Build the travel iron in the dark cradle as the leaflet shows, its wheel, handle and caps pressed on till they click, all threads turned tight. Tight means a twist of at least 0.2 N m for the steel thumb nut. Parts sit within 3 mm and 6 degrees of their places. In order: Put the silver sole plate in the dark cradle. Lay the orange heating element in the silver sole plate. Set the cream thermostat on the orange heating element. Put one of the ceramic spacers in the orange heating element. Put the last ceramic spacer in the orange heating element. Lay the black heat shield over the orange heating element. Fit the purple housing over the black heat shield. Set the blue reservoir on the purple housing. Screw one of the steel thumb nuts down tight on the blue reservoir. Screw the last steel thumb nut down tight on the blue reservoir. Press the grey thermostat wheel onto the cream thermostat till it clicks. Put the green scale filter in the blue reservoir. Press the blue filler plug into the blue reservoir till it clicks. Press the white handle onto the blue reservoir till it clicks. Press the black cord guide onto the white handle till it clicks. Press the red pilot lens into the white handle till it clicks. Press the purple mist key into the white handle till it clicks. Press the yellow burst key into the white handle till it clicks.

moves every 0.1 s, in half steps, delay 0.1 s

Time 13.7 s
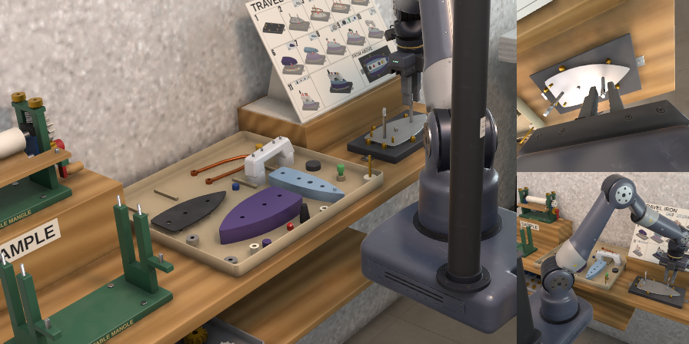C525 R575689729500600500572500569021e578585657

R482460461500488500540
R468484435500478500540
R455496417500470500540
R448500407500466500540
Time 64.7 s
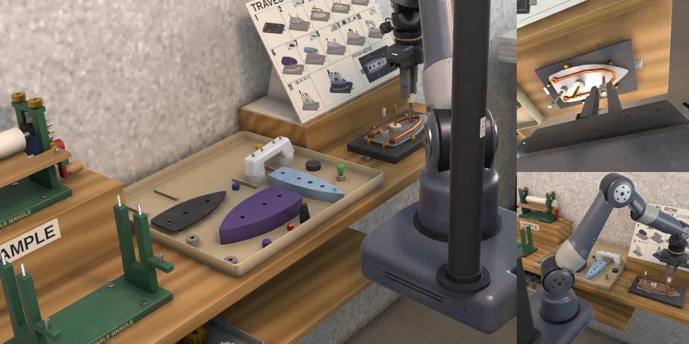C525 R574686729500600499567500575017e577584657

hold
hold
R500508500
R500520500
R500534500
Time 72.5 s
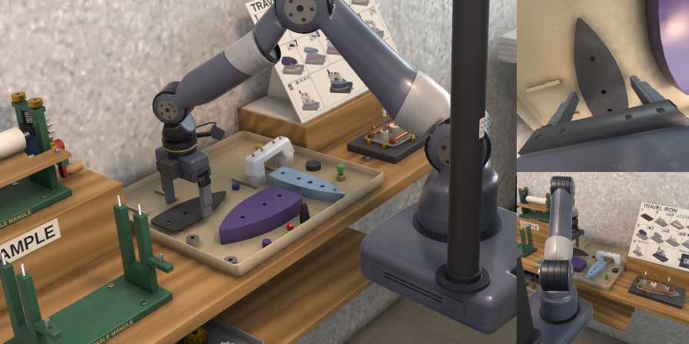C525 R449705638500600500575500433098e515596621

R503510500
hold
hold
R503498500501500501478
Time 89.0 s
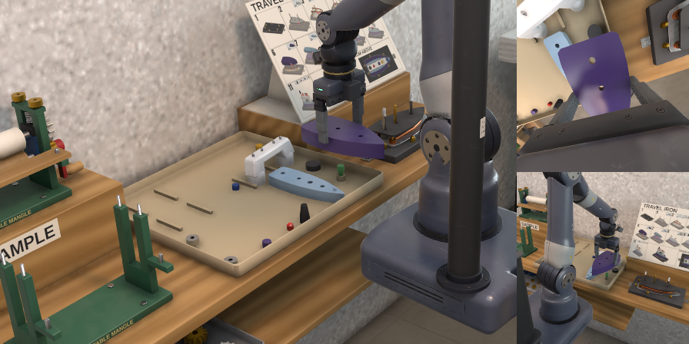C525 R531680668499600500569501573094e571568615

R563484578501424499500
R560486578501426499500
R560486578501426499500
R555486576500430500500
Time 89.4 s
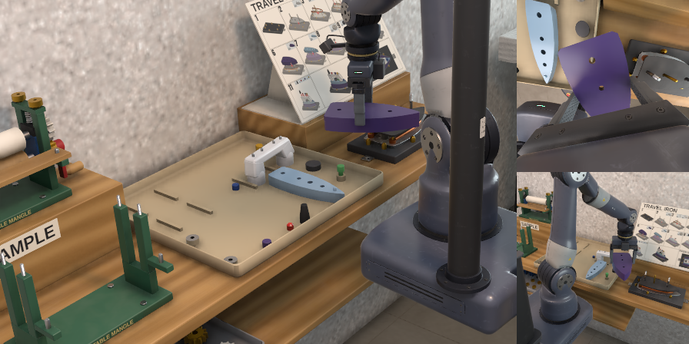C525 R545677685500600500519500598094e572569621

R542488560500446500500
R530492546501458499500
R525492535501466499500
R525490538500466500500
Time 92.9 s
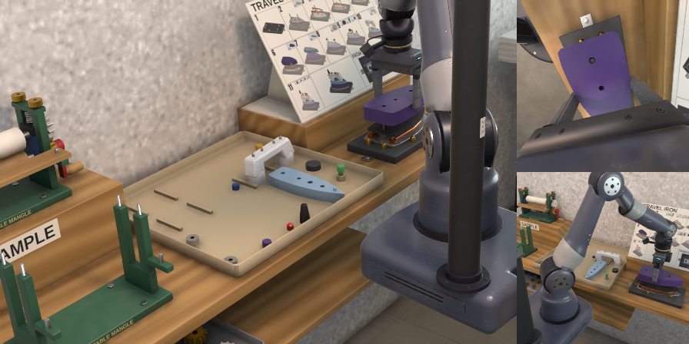C525 R566686718500600500425500566094e574579649

R501520499
R500510500
R500502500
hold
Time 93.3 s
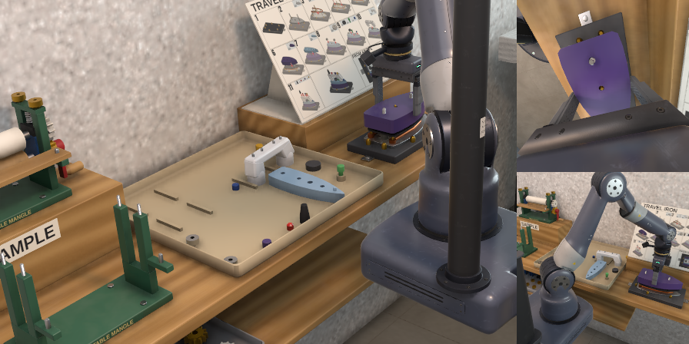C525 R566690718500600500425500566094e574580651

hold
R501508499
R501518499
R501526499
R501530499
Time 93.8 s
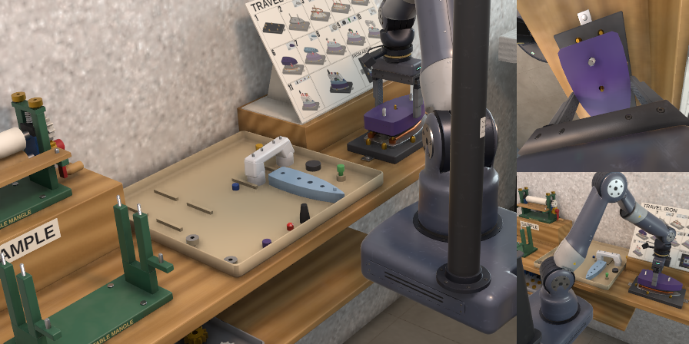C525 R566692718500600500425500566094e574581652

R501524499
R500516497
R500508497
hold
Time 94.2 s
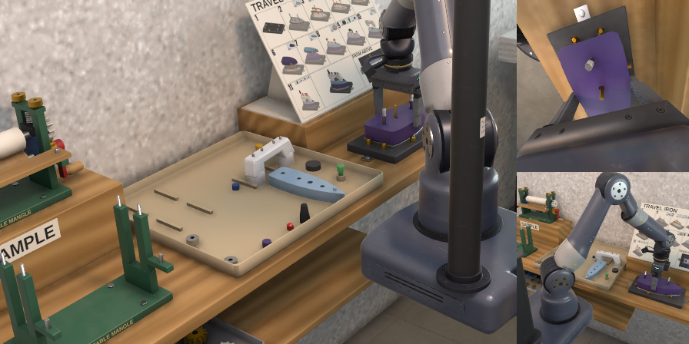C525 R566697718500600500425500566094e574583655

hold
R501504499499500499512
hold
R501502499500500500500
hold
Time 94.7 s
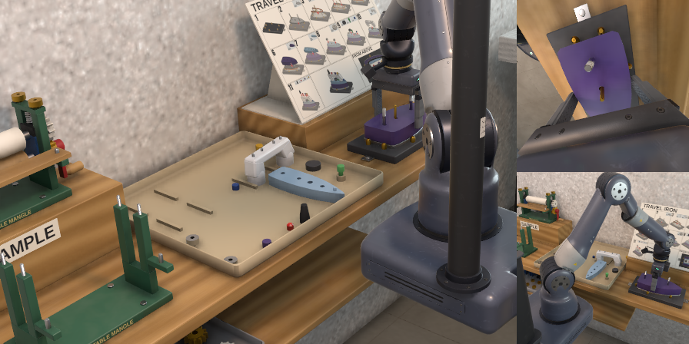C525 R566698718500600500425500566106e574583655

R499490499
R499476499
R500454497
R499430496500502500500
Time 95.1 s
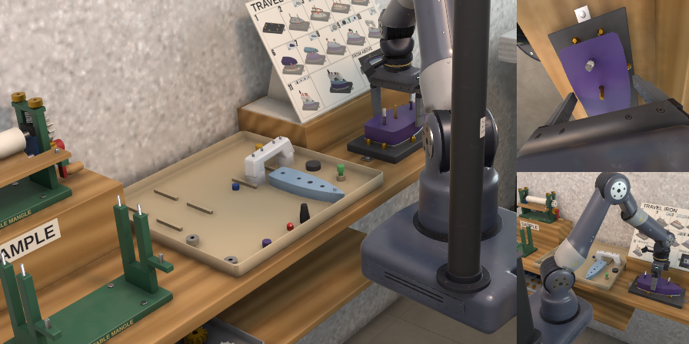C525 R566696718500600500425500566106e574582654

R486430486500512500465
R466452467500526500500
R448482447500540500500
R433500432500552500500
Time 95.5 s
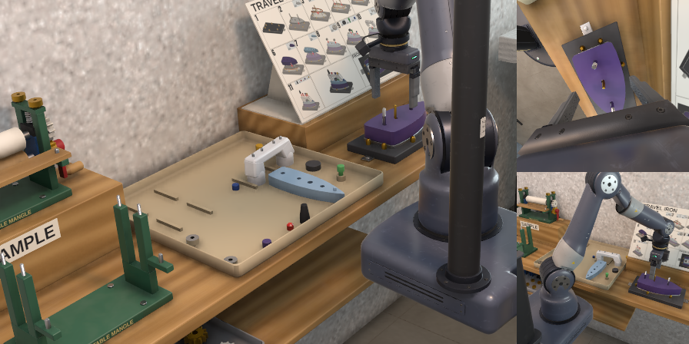C525 R563683715500600500432500573092e573577645

R424512426500558500500
R421516423500562500500
R425516425499562501500
R424514423499562501500
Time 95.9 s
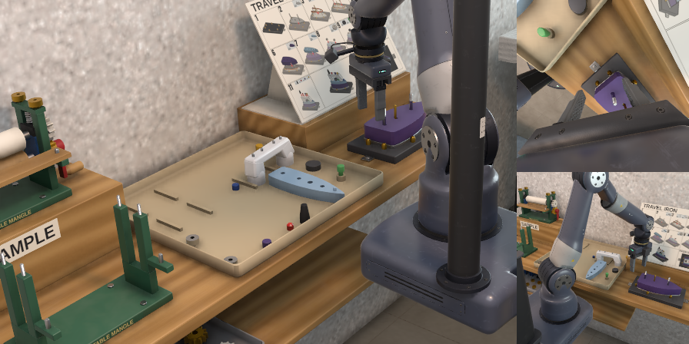C525 R547685699501600500468500595071e568574636

R424514423500560500500
R421516423500560500500
R423516425500560503500
R423516425500562503500
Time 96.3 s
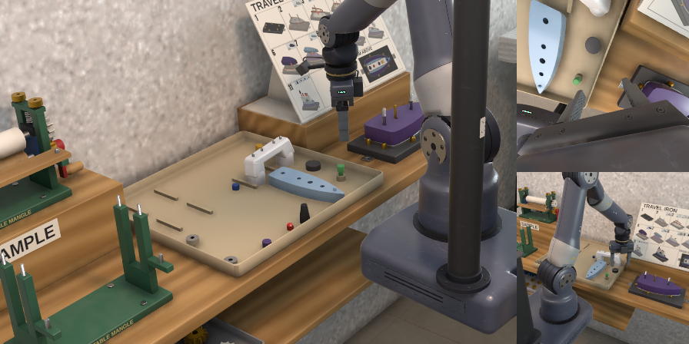C525 R530688682501600500512500599071e563572630

R425514427499560501500
R427514429499558501500
R440512441499548501500
R460508461499532501500
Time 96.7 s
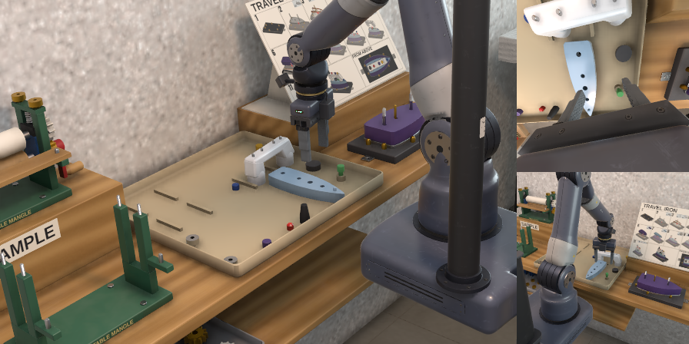C525 R514692666501600500555500584071e557573625

R478504479499518501500
R491500492
hold
hold
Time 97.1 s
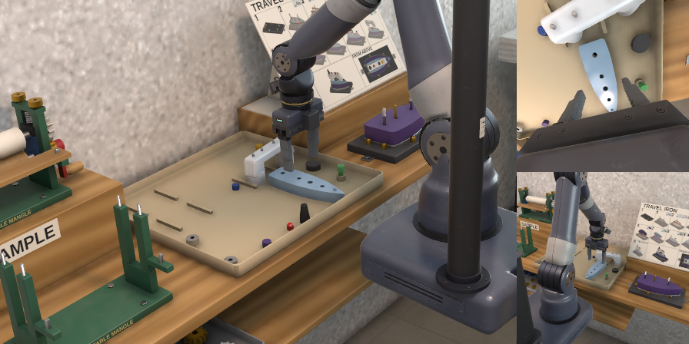C525 R508693660500600500567500574071e554573624

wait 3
R501500501
hold
R503500500
R503500500
hold
R501502501
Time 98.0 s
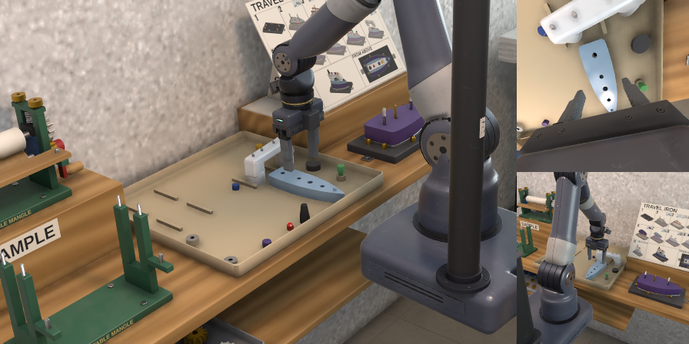C525 R508693660500600499567500574071e554573624

R501512499500502500500
R501524499
R501534499
R503536500
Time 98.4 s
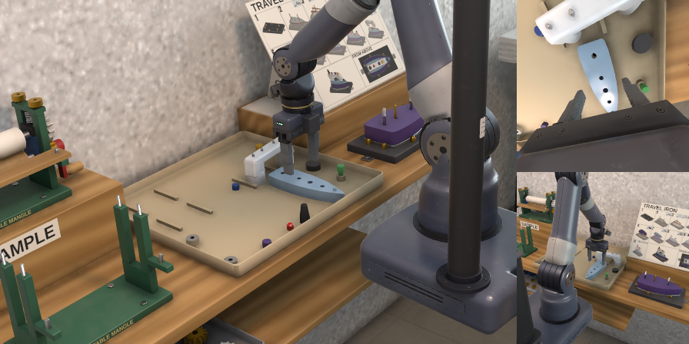C525 R508696660500600499568500573071e552574626

R504534499
R503530500
R500524500501500501500
R500518500
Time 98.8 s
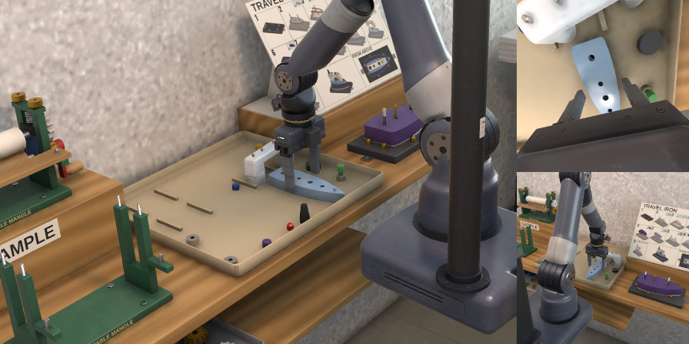C525 R508703660500600499568500573071e547577629

R501510499
R503504500
hold
hold
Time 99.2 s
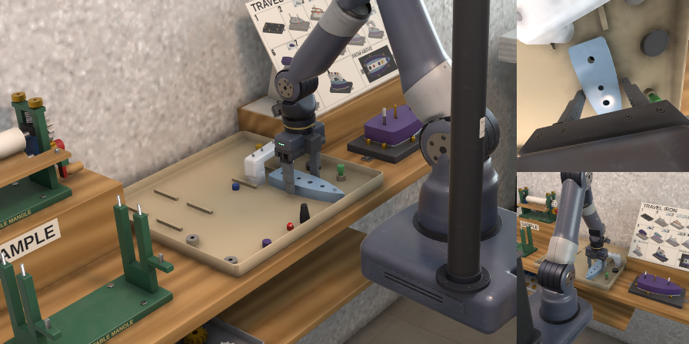C525 R508706660500600500568500573071e546578631

R500500500500500500479
hold
hold
R503498500
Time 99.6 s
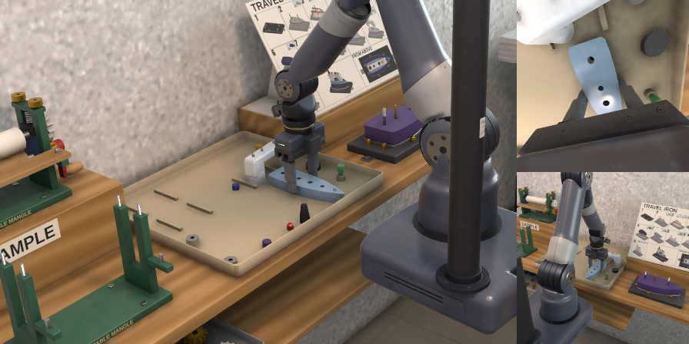C525 R508706660500600500568500573058e546578631

hold
hold
R500498500500500500492
hold
hold
R503500500
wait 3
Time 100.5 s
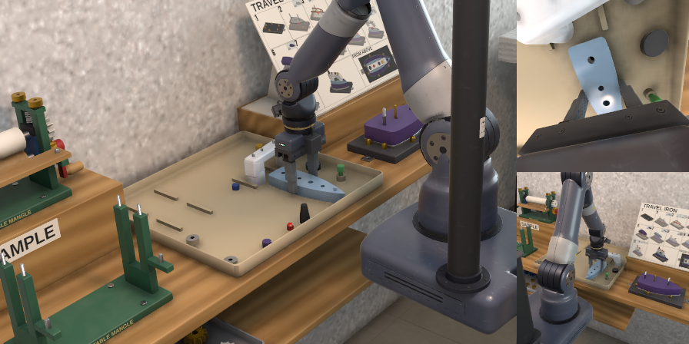C525 R508706660500600500568500574057e546578631

R501482499
R503464500
R506446503500498500500
R511436506500494500500
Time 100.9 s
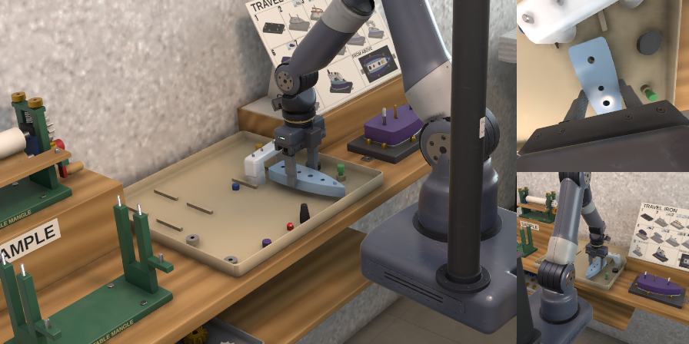C525 R508701660500600500568500574057e548576629

R519448510500488500500
R528468514500482500500
R534482517500480500500
R536486518500480500500
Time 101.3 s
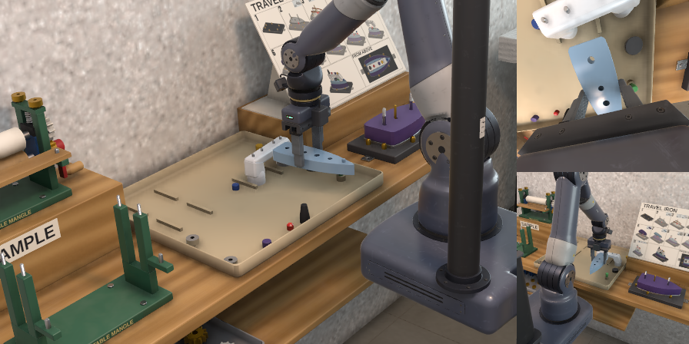C525 R513692663500600500560500580057e556572624

R541488523500476500500
R547486526500472500500
R543488525501474499500
R537488522501478499500
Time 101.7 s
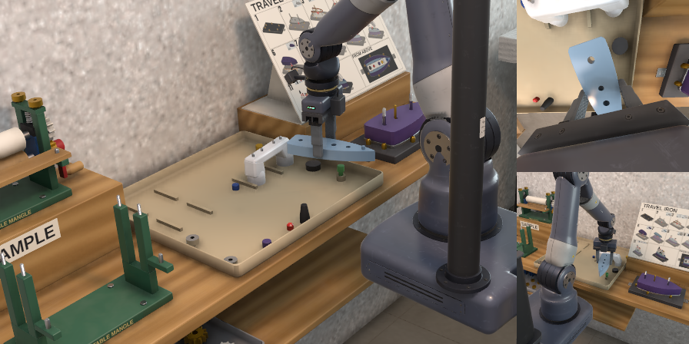C525 R522689668499600500544501590057e562571623

R540488525499474499500
R544486529499472499500
R536488526500476500500
R531490522501480499500
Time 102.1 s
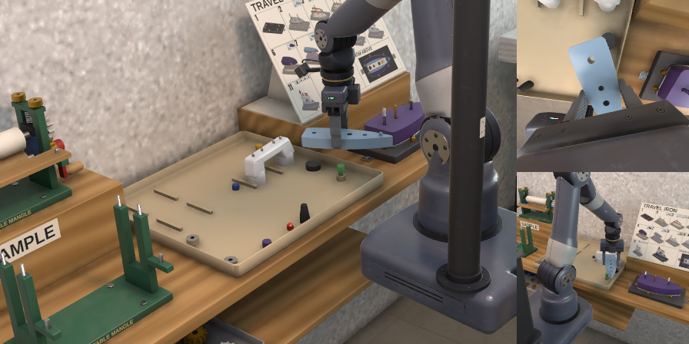C525 R530686673500600499526501597057e565570623

R543484536501470499500
R560478553500458500500
R572474567500448500500
R572474570500446500500
